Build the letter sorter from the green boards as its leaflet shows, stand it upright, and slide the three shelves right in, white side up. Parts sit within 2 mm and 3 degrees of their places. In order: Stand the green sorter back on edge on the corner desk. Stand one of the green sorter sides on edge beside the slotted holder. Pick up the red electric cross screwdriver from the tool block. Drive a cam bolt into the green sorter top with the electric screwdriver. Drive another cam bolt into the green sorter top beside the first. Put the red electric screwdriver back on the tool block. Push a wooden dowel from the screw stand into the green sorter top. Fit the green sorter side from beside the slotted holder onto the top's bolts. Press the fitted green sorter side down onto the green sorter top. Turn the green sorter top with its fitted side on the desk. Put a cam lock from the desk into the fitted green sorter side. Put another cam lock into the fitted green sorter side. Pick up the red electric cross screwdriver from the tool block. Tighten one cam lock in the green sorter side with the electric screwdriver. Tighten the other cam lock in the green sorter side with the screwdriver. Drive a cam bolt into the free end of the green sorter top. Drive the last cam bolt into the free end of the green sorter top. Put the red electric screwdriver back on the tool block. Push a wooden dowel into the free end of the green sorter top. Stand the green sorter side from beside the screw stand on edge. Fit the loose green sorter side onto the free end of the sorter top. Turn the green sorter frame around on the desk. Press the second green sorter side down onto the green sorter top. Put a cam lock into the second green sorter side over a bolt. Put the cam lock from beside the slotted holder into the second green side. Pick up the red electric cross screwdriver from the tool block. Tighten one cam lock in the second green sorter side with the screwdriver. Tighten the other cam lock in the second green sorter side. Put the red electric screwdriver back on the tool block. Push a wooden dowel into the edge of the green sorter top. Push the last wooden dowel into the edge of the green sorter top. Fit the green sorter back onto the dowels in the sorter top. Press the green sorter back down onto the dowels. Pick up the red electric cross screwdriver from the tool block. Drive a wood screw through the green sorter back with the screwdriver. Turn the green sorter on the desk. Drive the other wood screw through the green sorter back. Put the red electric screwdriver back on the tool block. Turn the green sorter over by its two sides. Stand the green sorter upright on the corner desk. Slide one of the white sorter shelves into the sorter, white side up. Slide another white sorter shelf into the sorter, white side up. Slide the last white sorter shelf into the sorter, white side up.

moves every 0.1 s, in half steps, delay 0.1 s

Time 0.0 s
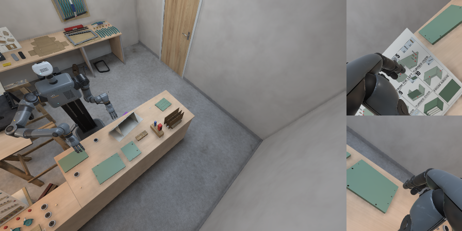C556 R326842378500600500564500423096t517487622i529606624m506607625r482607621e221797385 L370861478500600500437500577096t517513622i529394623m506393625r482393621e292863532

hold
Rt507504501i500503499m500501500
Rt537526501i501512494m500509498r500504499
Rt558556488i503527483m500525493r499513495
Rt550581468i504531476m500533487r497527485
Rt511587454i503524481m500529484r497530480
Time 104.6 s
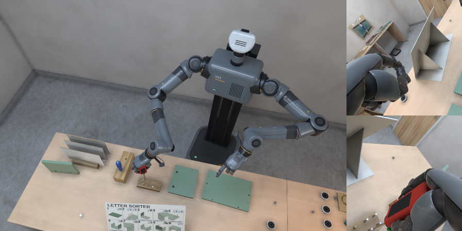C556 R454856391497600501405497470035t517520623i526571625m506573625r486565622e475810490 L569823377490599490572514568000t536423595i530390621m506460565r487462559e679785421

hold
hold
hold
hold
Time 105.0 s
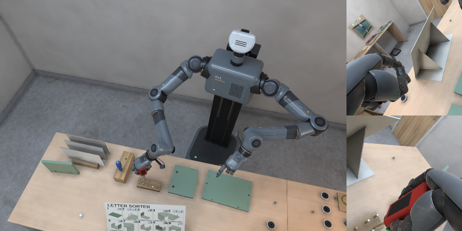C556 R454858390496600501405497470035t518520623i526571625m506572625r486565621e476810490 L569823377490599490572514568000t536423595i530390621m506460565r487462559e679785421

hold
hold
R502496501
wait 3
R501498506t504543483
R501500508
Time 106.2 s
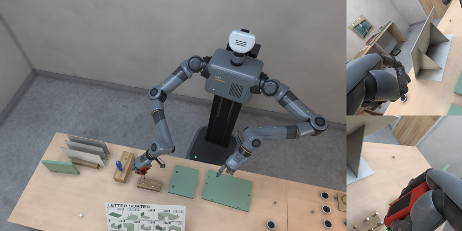C556 R454859392496600501405497470035t518520623i526571625m506573625r486565621e475811491 L569823377490599490572514568000t536423595i530390621m506460565r487462559e679785421

R502504501
R502506501
R500496500
R500496500
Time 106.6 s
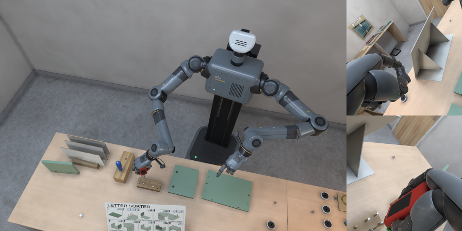C556 R454859391496600501405497470035t517520623i526571625m506573625r486565621e476811490 L569822377490599490572514568000t536423595i530390621m506460565r487462559e679785421

hold
hold
hold
hold
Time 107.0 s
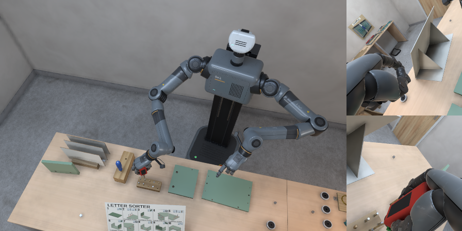C556 R454859391496600501405497470035t517520623i526571625m506573625r486565621e476811490 L569823377490599490572514568000t536423595i530390621m506460565r487462559e679785421

R502502501
R502506501
R502508501
hold
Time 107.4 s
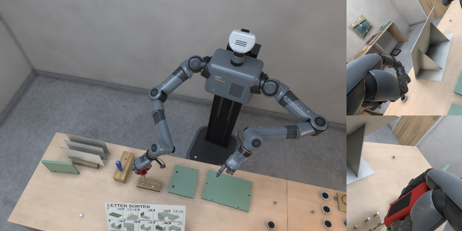C556 R455859391496600501405496470035t517520623i526571625m506573625r486565621e476811490 L569822377490599490572514568000t536423595i530390621m506460565r487462559e679785421

R499508502
hold
hold
hold
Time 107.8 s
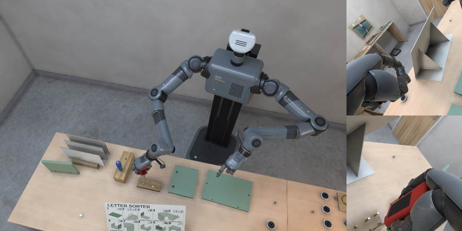C556 R454860391496600501405497470035t517520623i526571625m506573625r486565621e476811490 L569823377490599490572514568000t536423595i530390621m506460565r487462559e679785421

hold
hold
R500494500
R500482500
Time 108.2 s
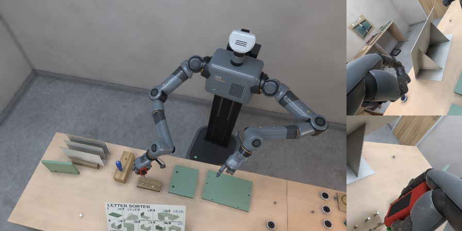C556 R455860391496600501405497470035t517520623i526571625m506573625r486565621e476811490 L569823377490599490572514568000t536423595i530390621m506460565r487462559e679785421

R500466500
R500456500m500478491r499498499
R500448500
R500446500
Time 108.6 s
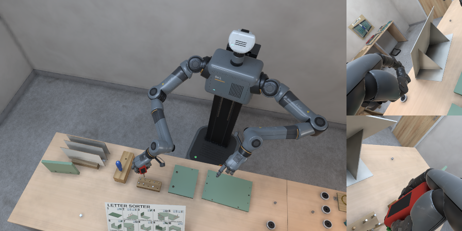C556 R454853392496600501405497470035t517520623i526571625m506573625r486565621e475810491 L569823377490599490572514568000t536423595i530390621m506460565r487462559e679785421

R500466500
R502488501
hold
hold
R520500498500494500500 L512500495500496500500
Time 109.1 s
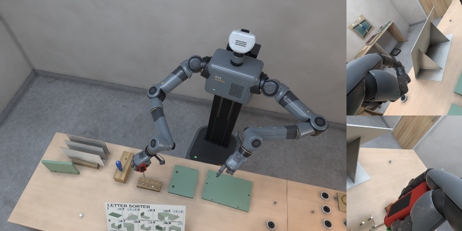C556 R454847391496600501405497470035t517520623i526571625m506573625r486565621e474808490 L569823377490599490572514568000t536423595i530390621m506460565r487462559e679785421

R545502493500486500500 L526502488500492500500
R574504489500478500500e504506498 L541502482500488500500
R597504484500472500500e505506497 L556504476500484500500
R611504483500466500500e510510491 L567506470500480500500
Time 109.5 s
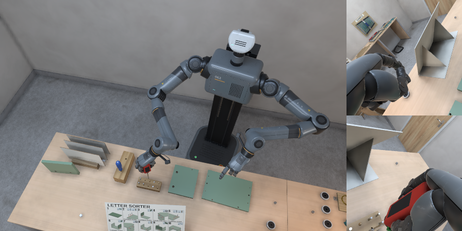C556 R466849390496600501409497459035t517520623i526571625m506573625r486565621e475809490 L575823374491599490567513573000t536423595i530390621m506460565r487462559e684781425

R616504482500464500500e516514487 L573504465500478500500
R616506482500464500500e517512483 L578504463500476500500
R616508482501464498500e521510478 L579506461500474500500
R616506482501462498500e523510475 L579506461500476500500
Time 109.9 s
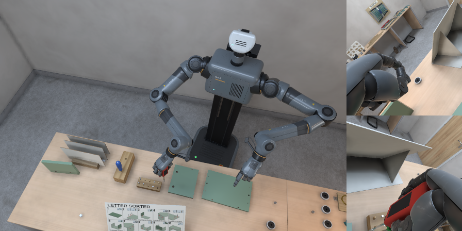C556 R492851386496600500424497435035t517520623i526571625m506573625r486565621e479812486 L592824366493599488553514584000t536423595i530390621m506460565r487462559e691773433

R616506482500464500500e526508472 L579508461500476500500
R616506482500464500500e528506469 L578508463500476500500
R619506482501462498500e531504466 L579506461500476500500
R616508482501464498500e534504466 L578506463500476500500
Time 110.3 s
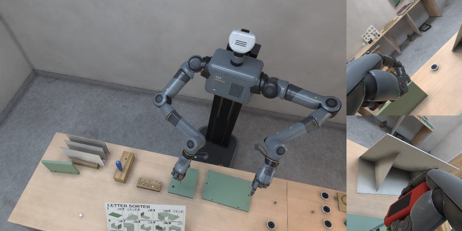C556 R518853382495600500445497416035t517520623i526571625m506573625r486565621e485814479 L609826357495599487536514592000t536423595i530390621m506460565r487462559e694764439

R613506482498464499500e537504465 L573504465498476499500
R609506484498466499500t505542484m500477490r499499500e538502467 L565504468498480499500
R595504486500470500500e537500468 L552504475500484500500
R571502489500478500500e528498476 L537502481500488500500
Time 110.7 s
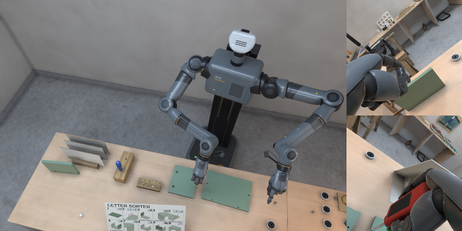C556 R542855378496600499469497405035t517520623i526570625m506572625r486565621e494814472 L625827350497599487521514597000t536423595i530390621m506460565r487462559e694760442

R546502494500486497500 L523502488500492500500
R520500498500494497500 L511500496
R503498500500498500500 L502498501498498499500
R499496502
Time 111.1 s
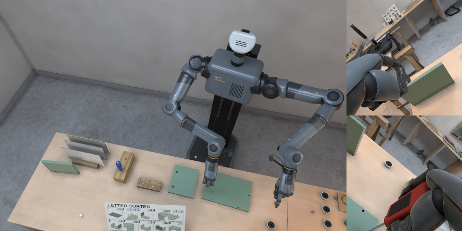C556 R551856377497600499478498403035t517520623i526570625m506572625r486565621e497814470 L629828347497599487516514598000t536423595i530390621m506460565r487462559e694759443

L499500502500500500500
hold
R500500500
R496508499498500499500
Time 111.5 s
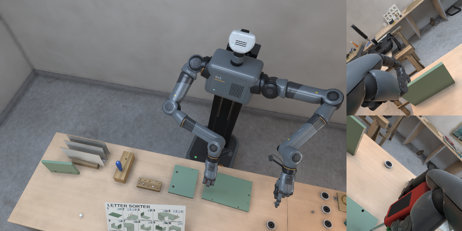C556 R551856377496600499478498402035t517520623i526570625m506572625r486565621e497814470 L629828348498599486516514598000t536423595i530390621m506460565r487462559e694760443

R491516498497500497500
R493518499
R497516500
R500508500
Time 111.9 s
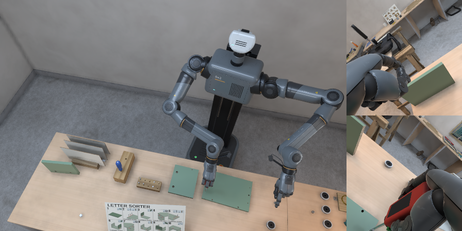C556 R550859376497600497478497403035t517520623i526570625m506572625r486565621e496815471 L629828348498599486516514598000t536423595i530390621m506460565r487462559e694760443

hold
hold
hold
hold
R502498504
